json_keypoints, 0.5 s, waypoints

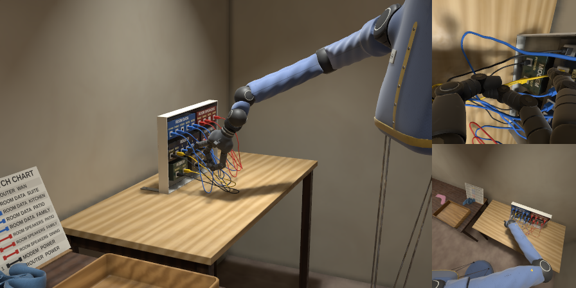R 717 -652 948, 50 -26 -83, 72 -40 56, 25, tips 0 -15 159, 15 91 178, -15 -26 154. Base. Camera 765 1569 1573, -4 -97 -23, -100 4 0
{"arm": {"points": [657.3, -620.3, 1047.3, 700.4, -643.1, 935.4, 732.9, -661.0, 960.5], "thumb": [0.0, -15.0, 159.0], "index": [15.2, 90.6, 177.7], "middle": [-15.2, -26.0, 154.4]}, "base": [0.0, 0.0, 0.000]}

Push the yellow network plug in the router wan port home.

{"arm": {"points": [662.5, -627.6, 1047.5, 698.6, -646.1, 930.0, 745.8, -671.5, 966.4], "thumb": [0.0, -34.2, 167.3], "index": [15.2, 90.9, 177.5], "middle": [-15.2, -23.9, 149.8]}, "base": [0.0, 0.2, 0.000]}
